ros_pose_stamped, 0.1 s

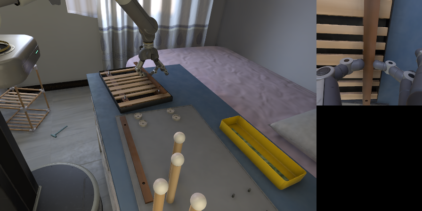R 651 352 845, 5 1 -100, 97 22 5, 18, tips 0 -23 158, 30 111 167, 0 19 160, -30 110 168. Base. Camera 406 -676 1366, 25 78 -57, 96 -25 7
pose: {position: {x: 0.6515, y: 0.3518, z: 0.8453}, orientation: {x: 0.625, y: 0.780, z: 0.021, w: 0.016}}
gripper: {position: 0.0183}
thumb: {thumb_x: 0.0000, thumb_y: -0.0230, thumb_z: 0.1579}
index: {index_x: 0.0303, index_y: 0.1106, index_z: 0.1673}
middle: {middle_x: 0.0000, middle_y: 0.0186, middle_z: 0.1602}
ring: {ring_x: -0.0303, ring_y: 0.1104, ring_z: 0.1682}
base: {forward: 0.0000, left: 0.0000, turn_left: 0.000}

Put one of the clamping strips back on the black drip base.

pose: {position: {x: 0.6501, y: 0.3503, z: 0.8441}, orientation: {x: 0.622, y: 0.783, z: 0.021, w: 0.016}}
gripper: {position: 0.0035}
thumb: {thumb_x: 0.0000, thumb_y: -0.0209, thumb_z: 0.1569}
index: {index_x: 0.0303, index_y: 0.1103, index_z: 0.1675}
middle: {middle_x: 0.0000, middle_y: 0.0163, middle_z: 0.1594}
ring: {ring_x: -0.0303, ring_y: 0.1109, ring_z: 0.1674}
base: {forward: 0.0001, left: 0.0000, turn_left: 0.000}
